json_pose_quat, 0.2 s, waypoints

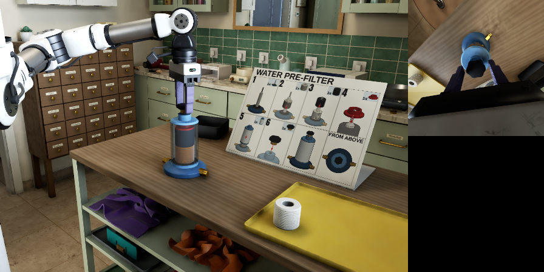R 702 -155 1073, 0 0 -100, 62 78 0, 56. Camera -143 -632 1314, 85 42 -32, 44 -90 1
{"arm": {"position": [0.702, -0.155, 1.073], "rotation": [0.001, -0.328, -0.945, 0.000], "gripper": 0.056}}

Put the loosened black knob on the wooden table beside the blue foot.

{"arm": {"rotation": [0.001, -0.327, -0.945, 0.000], "gripper": 0.018}}
